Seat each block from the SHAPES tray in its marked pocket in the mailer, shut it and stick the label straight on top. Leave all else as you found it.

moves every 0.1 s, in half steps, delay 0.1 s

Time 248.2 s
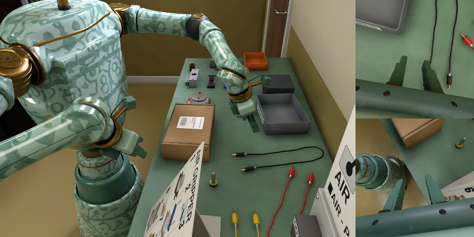C535 R462620383525585547588500453040e382584332 L556641433538592500501500400030e511575499

L574516542500504494500
L560516532500504494500
L535510519
hold
hold
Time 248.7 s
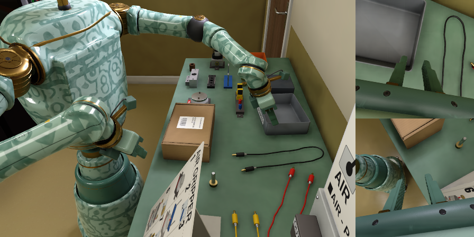C535 R462620383525585547588500453040e382584332 L573644443542591499498500400030e511578502

hold
hold
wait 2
L499500502
hold
hold
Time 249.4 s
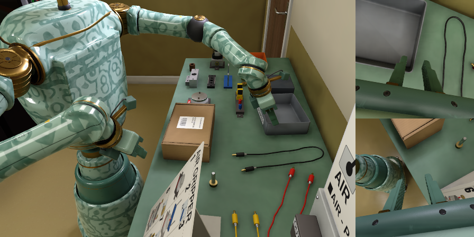C535 R462620383525585547588500453040e382584332 L573644443542591499498500400030e511579503

L500498500
hold
L502502499
L508514500
L513524500
L516528499
L516526499
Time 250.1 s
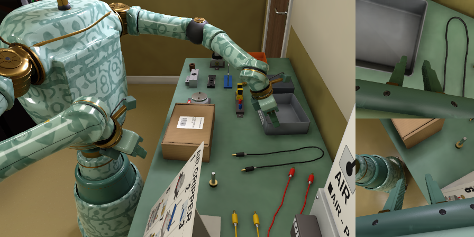C535 R462620383525585547588500453040e382584332 L575647443542591499498500400030e511581501

L515526500
L513522500
L506512500
L502502501
hold
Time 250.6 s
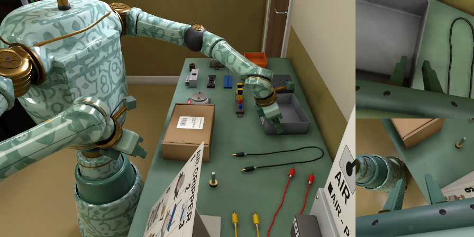C535 R462620383525585547588500453040e382584332 L578653443542591500498501400030e509585495

L501498502499500498470
L500498500
hold
hold
hold
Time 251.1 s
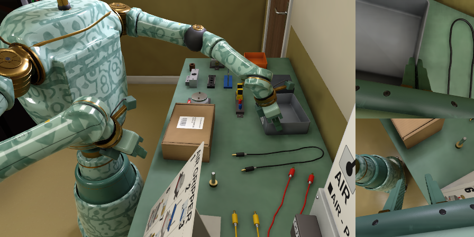C535 R462620383525585547588500453040e382584332 L578653443543590499498500400002e509585496

hold
L498498501
L489498493500502500500
L479498486500504500500
L473498479500506500500
L471496480
L471496480500504500500
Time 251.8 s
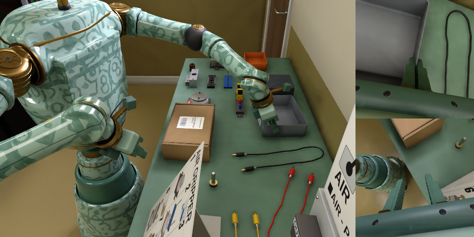C535 R462620383525585547588500453040e382584332 L574653440543590498495500400002e509585497

L473498479500506500500
L473500479500506500500
L471500480500504500500
L479498486500504500500
L492498494
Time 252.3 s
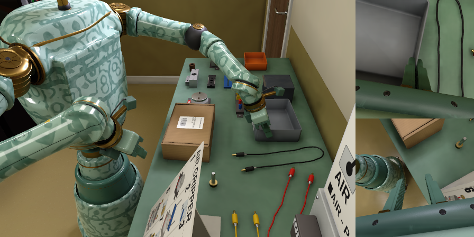C535 R462620383525585547588500453040e382584332 L567653434543590496491500400002e509584497

hold
hold
hold
L498498501500500500528
hold
hold
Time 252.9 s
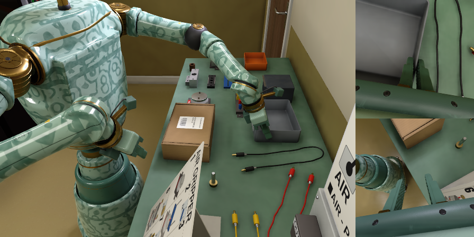C535 R462620383525585547588500453040e382584332 L567653434542590496490500401023e509584497

hold
L500498500
L494472502
L487438504500500500505
L472418519501506502500
L461414537501514502504
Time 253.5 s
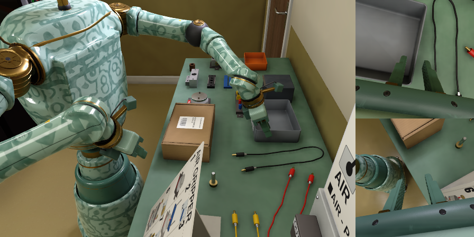C535 R462620383525585547588500453040e382584332 L566646434543590495490500401035e510580499

L451422557501522504500
L443436574504528505503
L439444581504532505500
L439446581502532506500
L440448577502530506500
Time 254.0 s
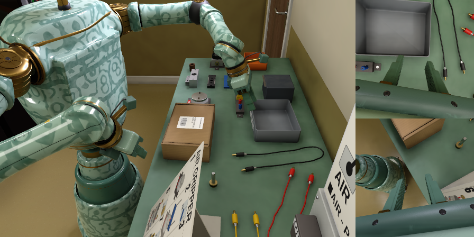C535 R462620383525585547588500453040e382584332 L552628449539591488470501405042e513567524

L446456569502528506500
L466472546501520504500
L485490519501508504503
L497498503
hold
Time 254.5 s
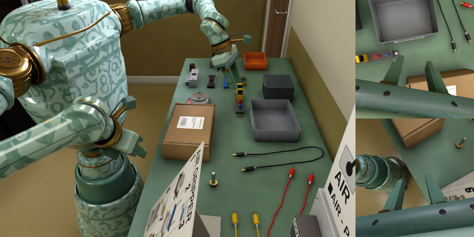C535 R462620384525585547588500453040e382584332 L542618463533592481451500413042e509562543

hold
hold
hold
hold
hold
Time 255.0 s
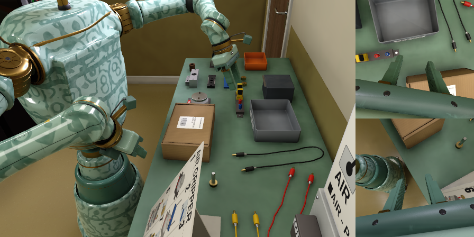C535 R462620383525585547588500453040e382584332 L542618463532593482452500413045e509562543

hold
hold
hold
hold
hold
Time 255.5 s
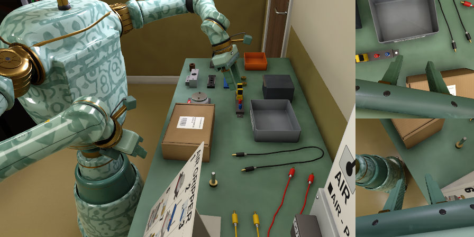C535 R462620383525585547588500453040e382584332 L542618462532593482451500413045e509562543

done
